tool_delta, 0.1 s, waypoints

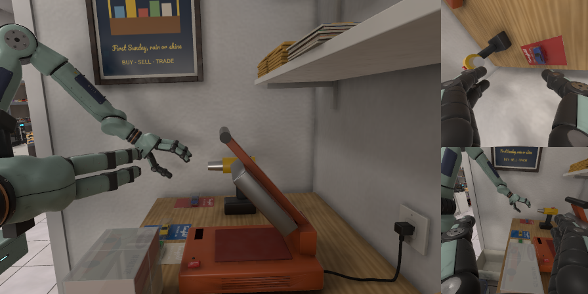R -238 97 414, -7 7 99, 100 1 7, 152, tips 0 -92 177, 15 90 178, -15 90 178. L -181 246 1014, 75 64 16, -64 64 43, 110, tips 0 67 177, 15 -65 178, -15 -65 178. Camera 427, -1 17 98, 100 4 0

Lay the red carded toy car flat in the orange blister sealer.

R500500500500500500500 L497525530496509545501t500501500i500500500m500500500
